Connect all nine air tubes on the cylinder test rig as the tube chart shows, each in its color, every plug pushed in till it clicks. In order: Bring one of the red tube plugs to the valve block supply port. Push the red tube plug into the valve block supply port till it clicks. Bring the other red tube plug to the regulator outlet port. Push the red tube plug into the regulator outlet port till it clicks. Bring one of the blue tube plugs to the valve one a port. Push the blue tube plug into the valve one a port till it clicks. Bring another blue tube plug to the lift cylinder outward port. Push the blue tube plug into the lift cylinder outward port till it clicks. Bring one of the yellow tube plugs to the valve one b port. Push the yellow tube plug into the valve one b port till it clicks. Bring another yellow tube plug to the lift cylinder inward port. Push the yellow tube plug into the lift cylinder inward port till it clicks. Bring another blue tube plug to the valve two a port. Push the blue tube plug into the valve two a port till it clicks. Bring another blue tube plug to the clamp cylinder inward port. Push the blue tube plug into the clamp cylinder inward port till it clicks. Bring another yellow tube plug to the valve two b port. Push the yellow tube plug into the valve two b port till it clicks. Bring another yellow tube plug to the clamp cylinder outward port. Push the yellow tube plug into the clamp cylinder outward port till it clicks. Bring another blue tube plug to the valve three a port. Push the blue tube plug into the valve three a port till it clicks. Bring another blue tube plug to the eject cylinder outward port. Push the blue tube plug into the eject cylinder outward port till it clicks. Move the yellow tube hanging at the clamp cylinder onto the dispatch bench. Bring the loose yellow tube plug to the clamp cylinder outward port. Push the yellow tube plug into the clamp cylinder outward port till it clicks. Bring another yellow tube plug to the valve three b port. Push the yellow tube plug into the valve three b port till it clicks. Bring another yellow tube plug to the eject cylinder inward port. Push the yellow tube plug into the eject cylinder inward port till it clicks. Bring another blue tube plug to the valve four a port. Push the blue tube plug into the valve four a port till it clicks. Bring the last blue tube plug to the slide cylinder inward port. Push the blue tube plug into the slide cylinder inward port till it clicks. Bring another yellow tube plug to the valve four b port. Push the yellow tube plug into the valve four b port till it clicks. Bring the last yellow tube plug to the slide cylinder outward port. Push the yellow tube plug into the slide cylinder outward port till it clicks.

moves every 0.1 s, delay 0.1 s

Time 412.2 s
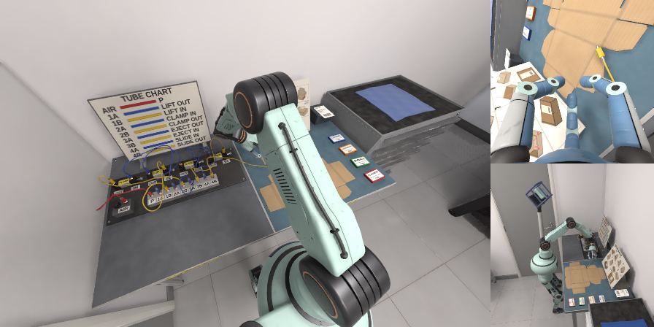C553 R529656387573567515435575486028t500478647i519511646m481511647e512552325 E480553

hold
hold
hold
R505507494500504500500
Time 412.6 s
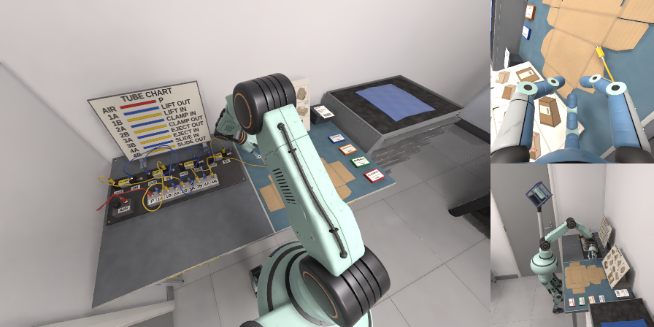C553 R529656387573566515435575486028t500478647i519511646m481511647e511553325 E480553

R510514488500509500500
R513517485500513501500
R514517485500515501500
R514517486499516500500
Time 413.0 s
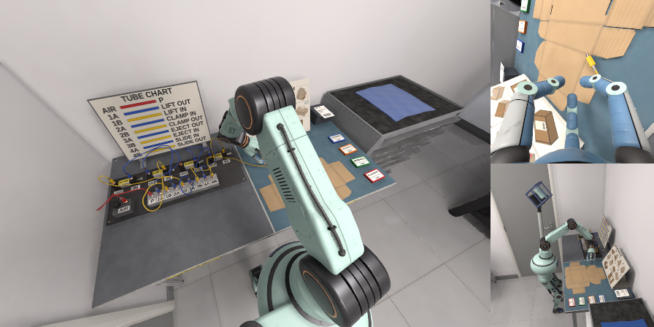C553 R533662382574567505433574496028t500478647i519511646m481511647e512555327 E480553

R513517487499517500500
R513515490500517500500
R513514492500515500500
R510515493500510500500
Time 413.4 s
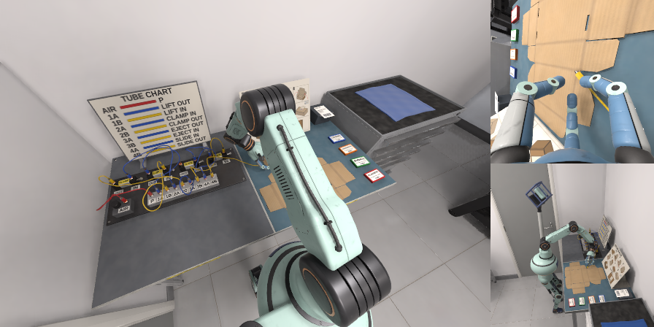C553 R539669376573567486434574512028t500478647i519511646m481511647e515561332 E480553

R507514496500504500500
R503511498
R501508500
R500506500
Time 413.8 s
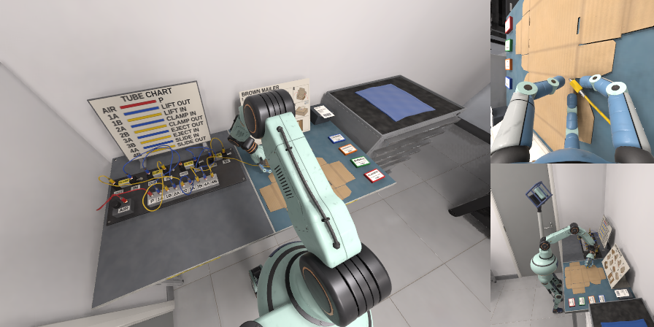C553 R541674375572567481435574516028t500478647i519511646m481511647e516566335 E480553

R500505500
hold
Ri500500501m500504501
R501502499m500506502
hold
Rt500506500i495498501m505502502
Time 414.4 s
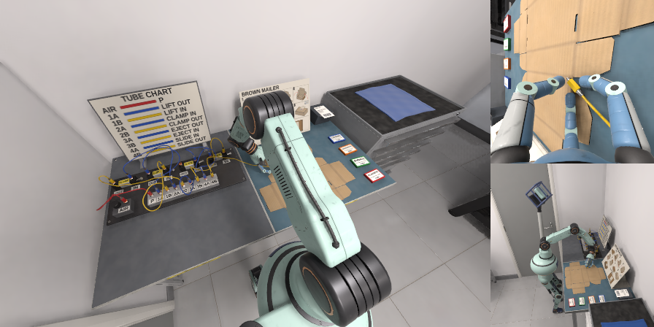C553 R541676375572567482435574516026t500478647i519510646m482507646e516567335 E480553

Rt500505499i496498499m504502500
Rt500514493i482490490m518494491
R501502499t500525486i469483477m531486478
Rt500529480i465480468m536482468
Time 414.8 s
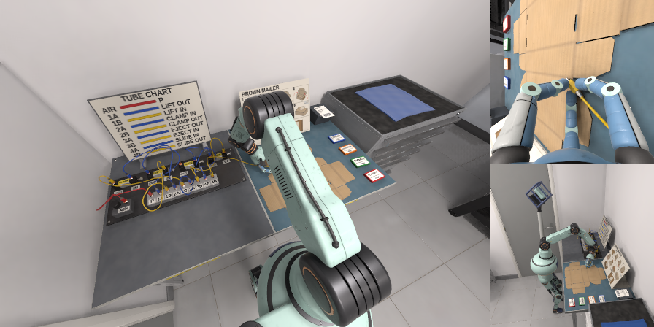C553 R541676375572567481435574516008t500490643i512504644m488504644e516567335 E480553

Rt500520486i466484470
Rt500518487i468485471m533485471
Rt500517488
hold
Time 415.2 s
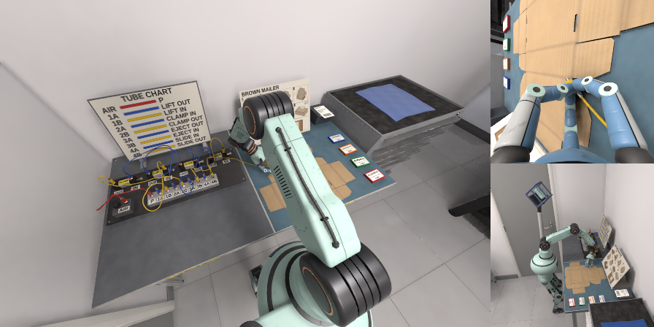C553 R541676374572567481435574516000t500496639i510502643m490501643e516567335 E480553

Ri468485471
R500500501
hold
hold
R500498500
